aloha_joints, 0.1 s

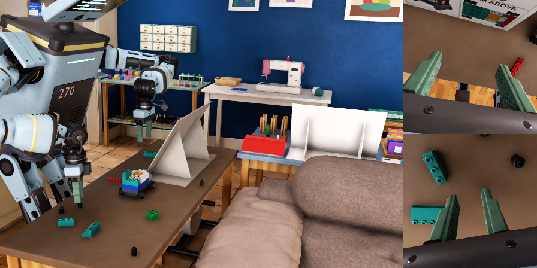R joints 59 71 -72 130 57 -76 38, 318 -310 76, 4 1 -100, -38 92 -1, 29. L joints 100 42 -101 131 74 -82 -89, 332 148 158, 0 0 -100, 0 -100 0, 70. Torso joints 465. Base. Camera 1056 -1364 655, -29 92 -28, 95 31 4
[1.753, 0.726, -1.765, 2.280, 1.292, -1.423, -1.554, 0.64, 1.026, 1.232, -1.252, 2.266, 0.990, -1.327, 0.660, 0.27, 0.465, 0.000, 0.000, 0.000]

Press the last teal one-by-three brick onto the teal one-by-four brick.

[1.754, 0.726, -1.765, 2.280, 1.293, -1.423, -1.554, 0.64, 0.993, 1.327, -1.258, 2.222, 1.031, -1.238, 0.486, 0.27, 0.465, 0.000, 0.000, 0.000]
